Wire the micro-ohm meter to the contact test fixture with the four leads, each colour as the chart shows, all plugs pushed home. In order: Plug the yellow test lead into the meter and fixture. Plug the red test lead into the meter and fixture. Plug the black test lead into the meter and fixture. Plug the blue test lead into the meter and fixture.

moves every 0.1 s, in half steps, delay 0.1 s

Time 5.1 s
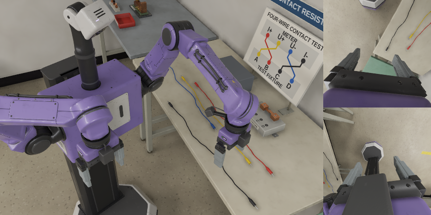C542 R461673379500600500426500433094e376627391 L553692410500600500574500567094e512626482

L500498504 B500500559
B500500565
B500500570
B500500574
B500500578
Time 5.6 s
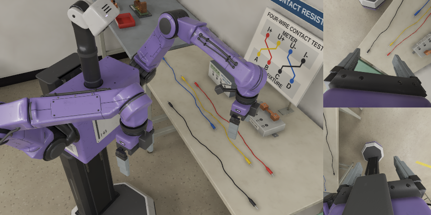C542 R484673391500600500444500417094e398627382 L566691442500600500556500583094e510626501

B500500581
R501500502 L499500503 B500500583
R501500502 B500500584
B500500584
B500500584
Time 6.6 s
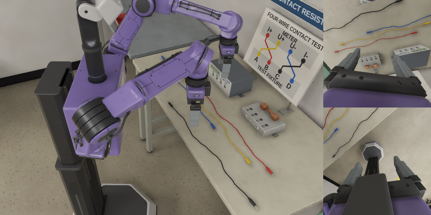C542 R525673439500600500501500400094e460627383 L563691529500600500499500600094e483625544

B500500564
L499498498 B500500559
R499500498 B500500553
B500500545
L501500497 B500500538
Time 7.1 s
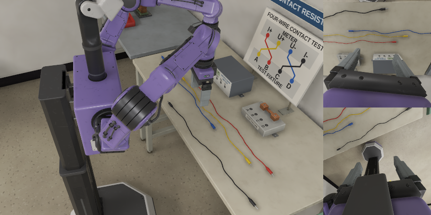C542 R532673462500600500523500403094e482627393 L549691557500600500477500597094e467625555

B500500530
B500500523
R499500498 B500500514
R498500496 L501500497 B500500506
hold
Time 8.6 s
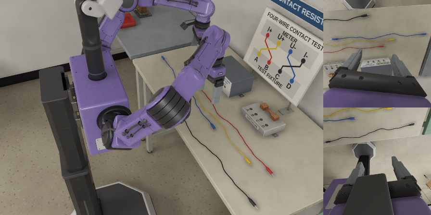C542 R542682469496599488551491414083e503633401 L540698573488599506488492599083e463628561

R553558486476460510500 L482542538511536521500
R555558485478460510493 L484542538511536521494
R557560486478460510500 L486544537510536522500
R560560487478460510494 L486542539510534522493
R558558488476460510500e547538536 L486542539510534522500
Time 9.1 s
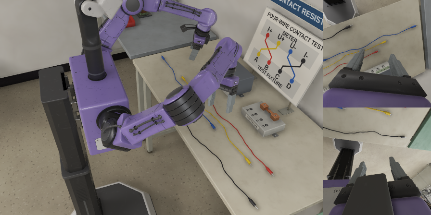C542 R554695466494595469575484436064e514639409 L536708581476595519517485597064e468633563

R555558487478460510493 L486542537512536523494
R555558487477460508500 L486542537512536523500
R557558486477460508494 L487542534511536521494
R560558487477462508500 L487542534510536522500
R559558490478460510493 L488544533510536522493
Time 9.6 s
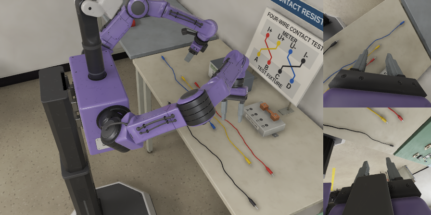C542 R568709462500587450593481467051e525650419 L533718590467587536548483586052e474638564

R557558490478460510500e534558527 L488546533510536522500
R557560490478460510500e533562525 L491548530511536521497
R554562489477460508500e529562522 L491548528511536521500
R551564491477460508500e526562519 L492548526511536521500
R546566491477460508500e524566516 L493550523510536522500
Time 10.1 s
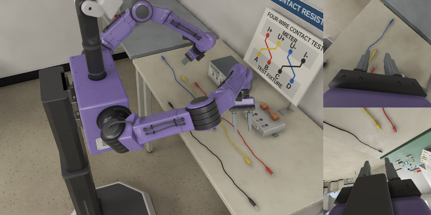C542 R579721461509579439599486495044e531660424 L531727596465579550569486571042e477642565

R542568492478460510500 L494552520510536522500
R539572494478460510500 L496552517510536524500
R531574497478460510500 L497554514511536521500e523530498
R523572498479462507500 L499554512511534519500e522532499
R515568500481466506500 L499554507510530518500
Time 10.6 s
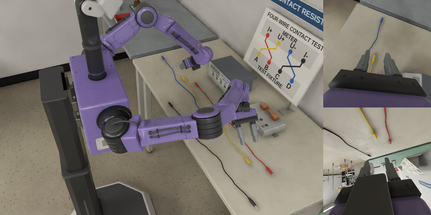C542 R588737459522569431596496526044e535674427 L530739601467569565587496549042e482648564

R509558500488478503500 L500546504
R504544500495488502500 L499536503502510505500
R502526499 L500522500
hold
hold
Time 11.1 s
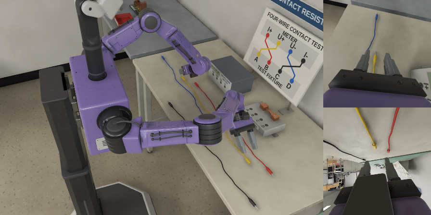C542 R589747459529564429592500539044e536683428 L530747601470564571592500538042e485653564

L498500501
hold
R500504500500500500493e501510497 L501504502500500500495
R501520497 L500520504
R503538492500502500493 L497538508500500500493
R504550489 L495550509
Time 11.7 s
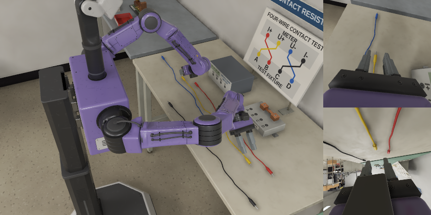C542 R589749459529564429592500539030e536685428 L530749602470564571592500538031e487655564

R505552491 L497552508500500500497
R502546495 L498546505
R500538496e499524503 L497538503
R501524497e500520500 Le505518507
R499512498502500499497 L500510500
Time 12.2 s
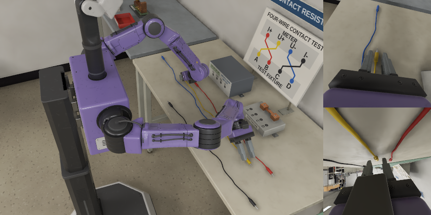C542 R590758457529564429593500538030e536690429 L529758603470564571592500539028e489661564

hold
R500500500500500500473 L500500500500500500472
R500500500
hold
hold
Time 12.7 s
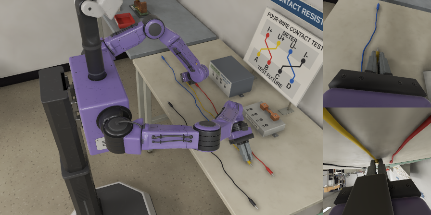C542 R590760457529564429593500538010e536691429 L529760603470564571592500539010e489662565

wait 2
R500474500507506497500 L500484500500506500500
R499448498515512494500 L502468499500512500500
R499428498524518490500 L504456498500522500500
R495426498530524489500e496454456 L503456497500528500500
R497428503534526487500e494460457 L507460495500532500500
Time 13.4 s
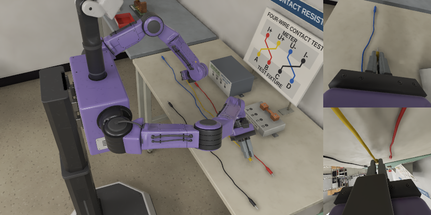C542 R590752457527570434595493531010e536684424 L529755603477564573595500530010e486655565

R500430511536528487500e493460464 L510464493500534500500
R504436524535528485500e494466476 L516466491500536500500
R507442536535528485500 L518468490500536500500
R508452549535526485500 L520470485500536500500e475468507
R512464558536526487500 L522476481500536500500
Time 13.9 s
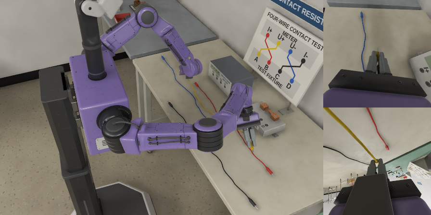C542 R590738461523582447597479509010e535678419 L532748602494564576600500507010e482647565

R514478566536526487500 L526480480500536500500
R518486571537526484500 L530484478500536500500
R516494572537526484500 L531488476500536500500
R516496572537526484500 L530492474499536498500
R515498574537526486500e503508521 L530496474499536498500
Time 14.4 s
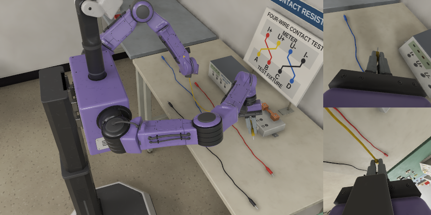C542 R593733474524591466594469483010e535676423 L538743597515564575598501480010e477643566

R517496573537528484500e503510521 L531498476500536500500
R517498573537528484500e504514518 L531502476500536500500
R517498573537526484500 L531502476500536500500e493500518
R516498576537526484500 L530504474500536500500
R517498573537526484500 L533504475500536500500
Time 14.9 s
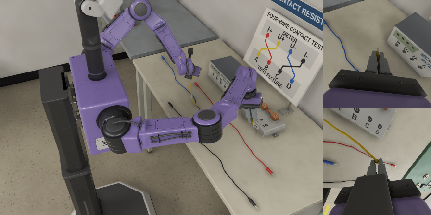C542 R597733492530595488582468453010e536678428 L545743591536564568588500452010e475642569

R516496576537526484500 L533504477500536500500
R518498575537526484500 L532508477499536498500
R518498575537526484500 L532510479499536498500
R518498575537526484500 L534512483499536498500
R518498575537526484500e499512527 L532514488500536500500e496518537
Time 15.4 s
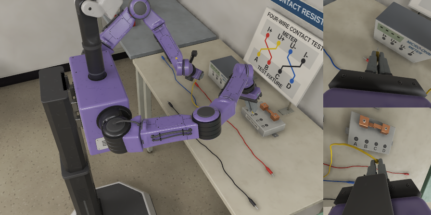C542 R600732507539592504568474432010e535679433 L551744587552564557574500433010e474643571

R518500575537526484500e499516529 L532518493500536500500
R518510575537526484500e499518533 L530522500498536501500
R516520572537526484500e499520533 L528524505498536501500
R513534560535526485500e500528524 L528522509499534498500
R511544545531524486500e497526514 L529520511499532498500
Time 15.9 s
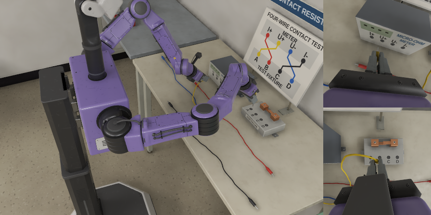C542 R604733523551584519551489414010e535681440 L559748585565565541553500415010e473647580

R506548528524516490500e501528506 L526512510499522498500
R503542512 L524506509500512500500
R499528503505502498500 L516500506
L508500503
hold
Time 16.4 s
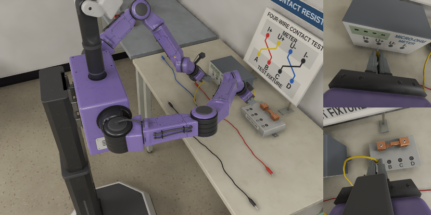C542 R606741529559577526540500408010e535687442 L564751588570564530540500408010e473652585

hold
hold
R500500500
R500502500 L502500499
R500508500 L507500501
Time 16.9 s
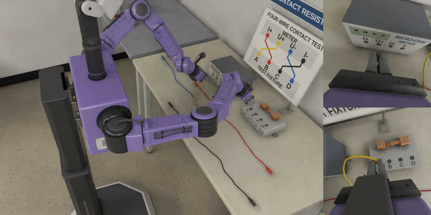C542 R606742529559577526540500408010e535687442 L564751588570564530540500408010e473652585

R500514500502502499500 L514498503
R500518500 L518498505
R500518500 L516500506
R500516500 L514500507
R500512500 L511500504
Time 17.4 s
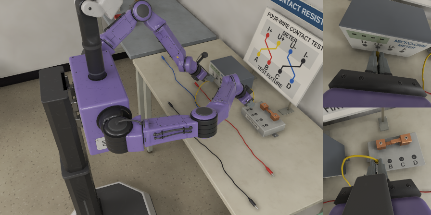C542 R606745529559576526539501408010e535688442 L567751589570564531540500408010e474652584

R500508500 L508500503
hold
hold
hold
R501514502499500503500 L513500505501500497500
R503526501 L524500509
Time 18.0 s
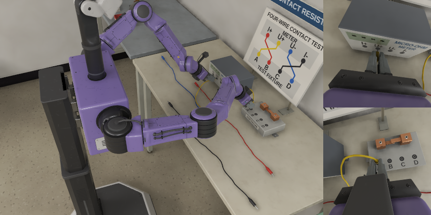C542 R606746529560576526539500408010e535688442 L568751589570565531540500408010e475653583

R503536501498498505500 L532500512502500495500
R503538503497498508500 L532502512502500495500
R503534503 L529502511
L525502511502500495500
R503516501499500503500 L513500505501500497500
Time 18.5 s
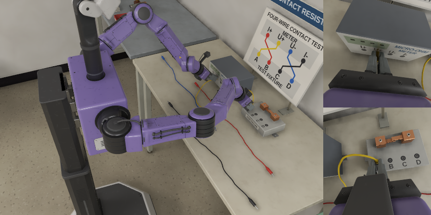C542 R606749529559577525540500408010e534690444 L571751590571564531540500408010e477655582

R501508502 L508500503
R501502502501500502500 L502500499500500500500
R500498500 L497500499
R500496500502500499500
hold
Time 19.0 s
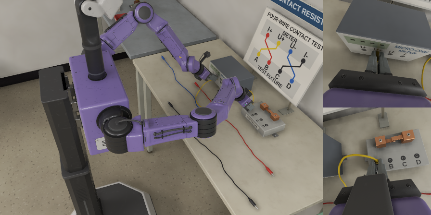C542 R606749529558577525540500408010e535689443 L571751590571564531540500408010e476654582

hold
R501496502 L497500499
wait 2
R501498502500500500518 L497500499501500502518
R497496499e501504497 L497498499
R483478490e507492475 L484486494
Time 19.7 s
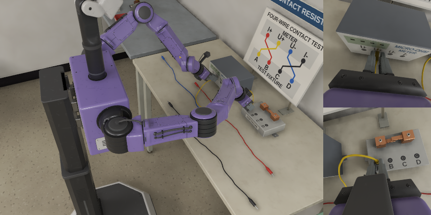C542 R606749530558577525539500408026e535689443 L570751590571564531540500408028e476654583

R468460477498498501500e508476457 L474474490500498500500
R463448466488490503500e506466449 L468468486500492500500
R466450456477482508500 L468470486500482500500
R473460448469476514500 L474478492500474500500
R482470440465474515500 L481486495500468500500
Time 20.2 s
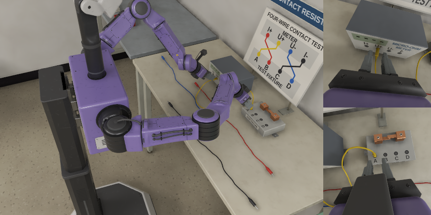C542 R599740523555580523545494411028e536684436 L565746588569564535546500411028e474648581

R490480437465472515500 L484488498500466500500
R496484432465474515500 L484488498500466500503
R502490429465474515500e499492483 L483486496500464500500
R504494430463474516503e498494490 L483488496500464500500
R508498429463474516500e499500492 L483488496500464500500
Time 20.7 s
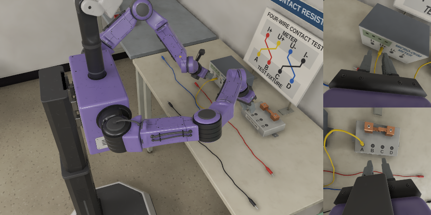C542 R598736509543590511563479426028e536679430 L561743587558564551567500425031e476644572

R509498431464474513504 L484486498500466500503
R509498431464474513500 L482488499501466502500
R509498431464474513506 L482488499501464502500
R509498431465474515500 L482488499500464500500
R510500432465474515500e502504504 L482488499500464500500
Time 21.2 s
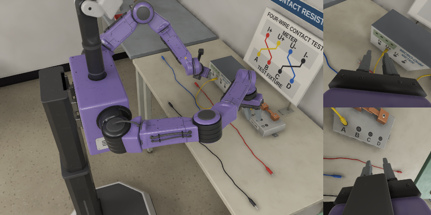C542 R600736493532594492580468450034e536678428 L557740587540564566585500448034e479643562

R510500432465474515500 L482488499500466500500
R510498432464474513503 L481488502501466502504
R510498432464474513500 L481488502500464500500
R510496434464474513500 L482490504500464500500
R510498434464474513500 L481494502500464500500
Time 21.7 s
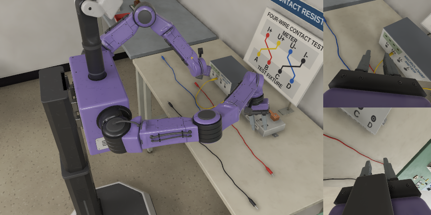C542 R602736479526593475591467473037e536678428 L553738587524564573595500470038e481644558

R510498434464474513503e499504498 L480496504500466500500
R510498434464474513500e501508497 L480502504500466500500
R510498434464474513500e499506494 L482508504500464500504
R510498434464474513500e501506493 L486514502499464503500
R510500434464474513500e500504489 L489518500498464501500
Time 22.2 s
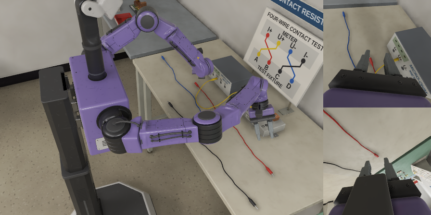C542 R605735465524586456596473500040e536679428 L549738588504564577600499496042e484647554

R510504434465474515500e501512488 L492518501500466500500
R509508437465474515503 L492518501500466500500
R509518441464474513500 L494518501500466500500
R508528448466474513500 L495520498500466500500
R507540460466476513500 L496520500500466500500
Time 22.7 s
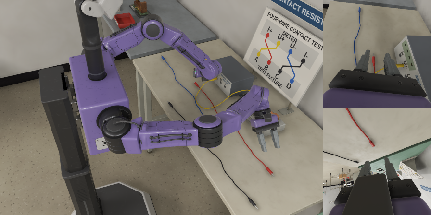C542 R607737451526575439596487525043e536681425 L548742588483565575598500522042e489656552

R507546471468476512500 L496520500500468500500
R504546485475482509500 L497520499500476500500
R501538493485488505500 L498520501
R499524498 L500514500
R500510500498498501500 L500508500500498500500
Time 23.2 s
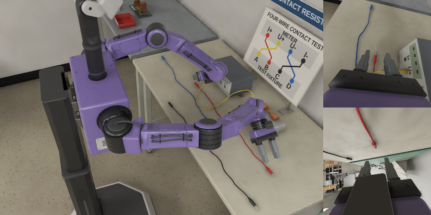C542 R608746447530565430592500539043e536686427 L547747588470564570592500539042e493665552

hold
R500500500
hold
R499504498500500500494 L498504501500500500495
R500520496 L497520503500502500500
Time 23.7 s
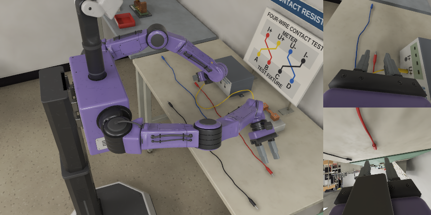C542 R608747447531564430592500540041e536687427 L547747588469564570592500540042e494666551

R502538490500502500493 L494538507500502500493
R504550489e501534508 L495550509500504500500
R505552491 L496550511500504500497
R502546495 L496546506500502500500e507528510
R501536497 L497536503
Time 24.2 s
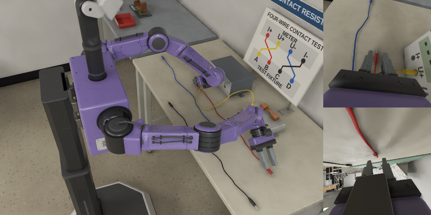C542 R609756445530564429592500539030e536691428 L546756590471564571592500538028e495670552

R499522498 L498524501
R498512501500500500497
R500502500500500500497
R500500500500500500473 L500500500500500500472
hold
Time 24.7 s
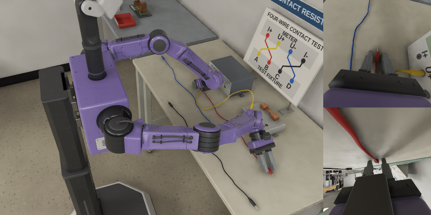C542 R609760445530564429592500539013e536694430 L546760590471564571592500538025e495674553

hold
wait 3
R499476498505504498500e503492486 L497486499500504500500
R499452498513510494500 L495472498500510500500
R498432496522516490500 L492466497500520500500
R496428500527522488500 L492468497500526500500
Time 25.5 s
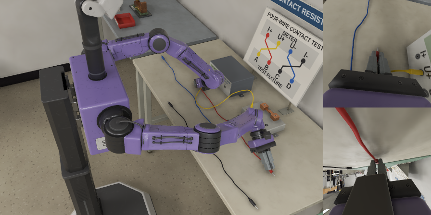C542 R609757444529566431593498537009e536692427 L546758590472564571593500536010e495671553

R495430502532524488500 L495474498500530500500
R498432510534526487500 L497476499500532500500
R498438521534526487500e496470476 L497478499500534500500
R498442531534526487500 L497478499500534500500
R498452545534526487500 L497476499500534500500
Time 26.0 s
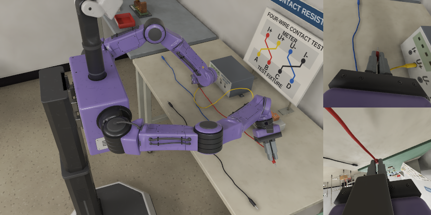C542 R609742446525578443597482518009e536682420 L545752589489564576599500515010e491659552

R500462555534526487500 L499476498500532500500
R499474564534526487500 L500476500498532501500
R501484567535526485500 L500478500498532501500e472460517
R500492570535526485500 L501478502500534500500e471462519
R501496572535524485500 L502478504500534500500
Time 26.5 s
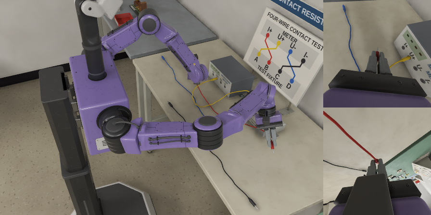C542 R608734457523588460596471493009e535679421 L545747589508565576599500489010e485649554

R499498572534524487500 L505480507500534500500
R501496572534524487500e500504511 L508482509500534500500
R501498572534526487500e500504511 L514490511500534500500
R501498572535526485500e503508507 L516498512500534500500
R502498574535526485500 L517504514500534500500
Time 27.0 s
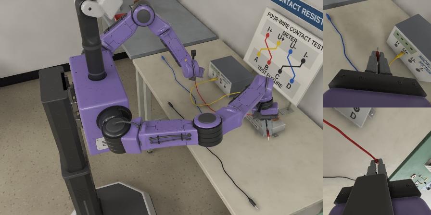C542 R608733473527594478588467467009e536678425 L546743591527564572593500464010e479642558

R502498574535526485500 L517508514500534500500
R502498574534524487500 L518510512500534500500
R500498574534524487500 L517510510500532500500
R500496574536524487500 L517512508500534500500
R502496574535526485500e502508510 L517514508499534498500
